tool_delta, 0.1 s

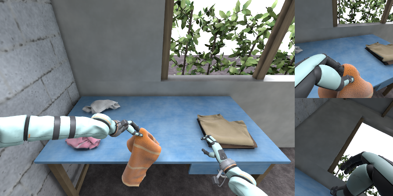R 271 558 451, -38 52 77, 0 -83 56, 40, tips 12 13 104, 18 66 105, 4 66 105. L -34 479 440, 70 71 -11, -3 -13 -99, 0, tips 21 -36 103, 17 -49 106, 7 -44 104. Base. Head 0 32. Camera 1534, 0 54 84, 100 0 0

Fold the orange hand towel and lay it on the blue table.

R500500500500500500499t500500500i500500500m500500500 L514486483508493510500t499464475i498531482m497511493 B500500500 E501500
